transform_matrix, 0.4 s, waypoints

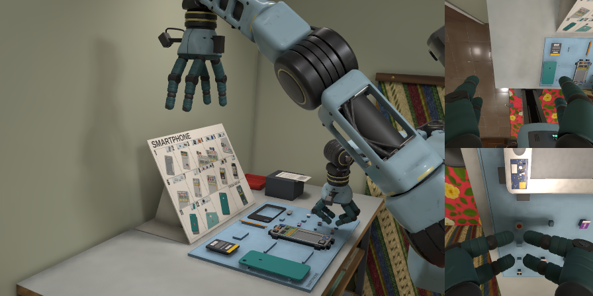R 352 -356 34, 0 -17 -99, 100 0 0, 10, tips 19 -13 109, 19 13 109, -19 13 109, -19 -13 109. L 522 152 410, 0 0 -100, 0 -100 0, 112, tips 19 66 131, 19 -66 131, -19 -66 131, -19 66 131. Base. Camera 79 869 497, 46 -86 -21, -88 -48 5
right matrix: -0.003 1.000 -0.001 0.352 0.986 0.003 -0.167 -0.356 -0.167 -0.001 -0.986 0.034; gripper: 0.010; thumb: 0.019 -0.013 0.109; index: 0.019 0.013 0.109; middle: -0.019 0.013 0.109; ring: -0.019 -0.013 0.109
left matrix: 1.000 0.000 -0.003 0.522 0.000 -1.000 0.001 0.152 -0.003 -0.001 -1.000 0.410; gripper: 0.112; thumb: 0.019 0.066 0.131; index: 0.019 -0.066 0.131; middle: -0.019 -0.066 0.131; ring: -0.019 0.066 0.131
base: 0.000 0.000 0.000

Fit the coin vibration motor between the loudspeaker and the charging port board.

right matrix: -0.001 1.000 0.003 0.352 0.985 0.002 -0.173 -0.357 -0.173 0.002 -0.985 0.016; gripper: 0.011; thumb: 0.019 -0.014 0.110; index: 0.019 0.013 0.110; ring: -0.019 -0.014 0.109
